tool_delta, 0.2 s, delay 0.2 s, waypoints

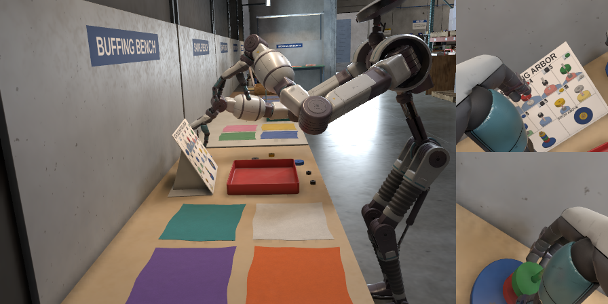R -190 492 2185, -4 100 1, -99 -4 9, 47, tips 21 23 153, 30 91 154, 6 91 154. L 11 210 1861, 0 100 0, 100 0 -9, 119, tips 22 14 152, 30 -130 154, 6 -130 154. Base. Camera 586, -1 24 97, 100 5 0

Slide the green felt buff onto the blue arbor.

R500500502500500500502t500499500i500501500m500501500 L500500500500500500500 B499500500
